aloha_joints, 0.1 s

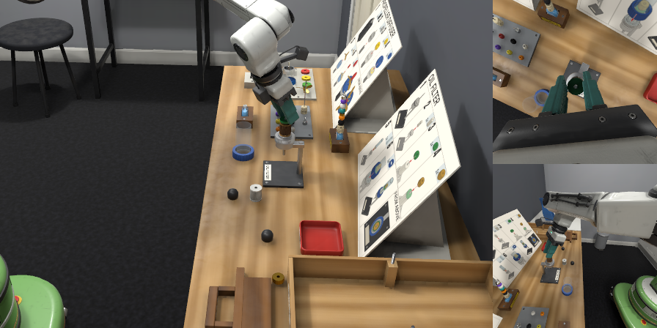R joints -40 82 99 97 -54 -79 93, 879 -30 976, 41 19 -89, 41 -91 0, 28. Torso joints 515. Base. Camera 626 -1234 1652, 11 82 -56, 99 -12 1
[-0.705, 1.435, 1.736, 1.689, -0.942, -1.377, 1.627, 0.30, 0.515, 0.000, 0.000, 0.000]

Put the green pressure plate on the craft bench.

[-0.706, 1.458, 1.711, 1.698, -0.969, -1.398, 1.635, 0.26, 0.515, 0.000, 0.000, 0.000]
